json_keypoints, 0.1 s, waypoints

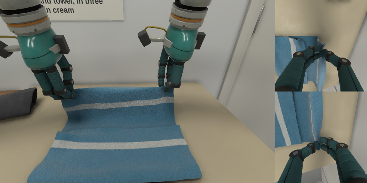R 513 -96 907, 30 6 -95, 95 1 30, 1, tips 0 -12 145, 12 5 147, -12 6 147. L 496 151 901, 29 -4 -96, 96 2 29, 0, tips 0 10 146, 12 -6 147, -12 -8 147. Base. Head -3 29. Camera 199 -5 1056, 88 -4 -48, -5 -100 0
{"right": {"points": [477.7, -102.6, 1021.8, 503.7, -95.9, 904.4, 523.2, -95.7, 910.5], "thumb": [0.0, -12.4, 145.5], "index": [11.5, 4.7, 147.4], "middle": [-11.5, 5.7, 146.7]}, "left": {"points": [461.0, 155.1, 1015.7, 505.2, 150.8, 903.8, 486.0, 150.4, 898.0], "thumb": [0.0, 9.6, 146.5], "index": [11.5, -6.4, 146.7], "middle": [-11.5, -7.5, 147.0]}, "base": [0.0, 0.0, 0.000], "head": [-0.051, 0.499]}

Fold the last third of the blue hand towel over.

{"right": {"points": [388.3, -103.7, 1005.9, 428.8, -96.7, 892.7, 447.0, -96.5, 901.0], "thumb": [0.0, 0.0, 140.2], "index": [11.5, -6.1, 142.3], "middle": [-11.5, -4.0, 142.3]}, "left": {"points": [357.6, 151.1, 998.9, 415.4, 147.8, 893.3, 397.1, 147.5, 885.2], "thumb": [0.0, -5.1, 139.8], "index": [11.5, 3.6, 142.4], "middle": [-11.5, 3.3, 142.5]}, "base": [0.0, -0.7, 0.000], "head": [-0.038, 0.497]}
